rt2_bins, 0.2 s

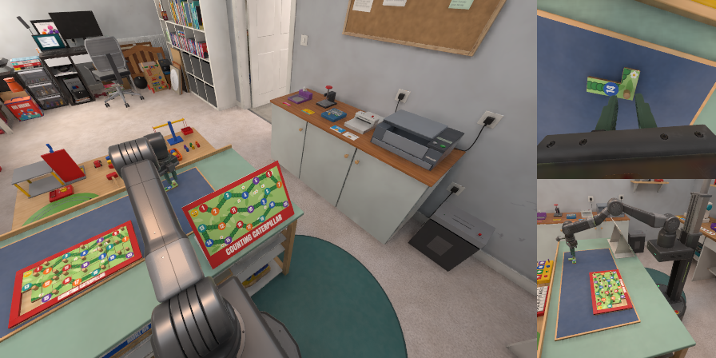R 798 -123 819, 0 0 -100, 35 -94 -1, 25. Base. Head -38 44. Camera -107 -44 1544, 58 -45 -69, -61 -79 0

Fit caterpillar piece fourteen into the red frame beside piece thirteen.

0 129 128 122 128 128 128 196 128 128 128 128 128
